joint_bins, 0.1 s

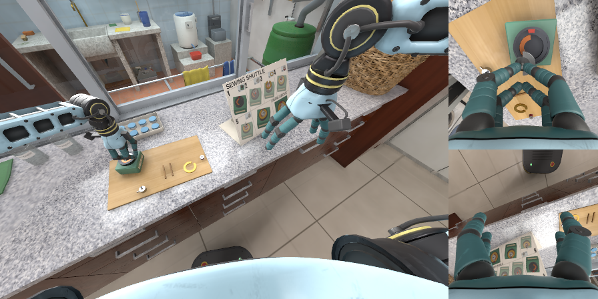R joints -13 130 36 126 -48 81 140, 351 -215 316, 0 0 -100, 0 100 0, 112, tips 19 -66 131, 19 66 131, -19 66 131, -19 -66 131. L joints 104 52 -120 87 -79 72 26, 521 308 110, -1 -1 -100, 100 -9 -1, 1, tips 19 7 131, 19 -11 131, -19 -8 131, -19 5 131. Torso joints 819. Base. Camera 128 -10 591, 60 -9 -79, -14 -99 0

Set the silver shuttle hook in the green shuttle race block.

128 128 128 128 128 128 128 255 128 128 128 128 128 128 128 128 128 128 128 128 126 126 128 124 128 127 127 0 128 128 128 128 128 128 128 128 128 128 128 128 128 128 128 128
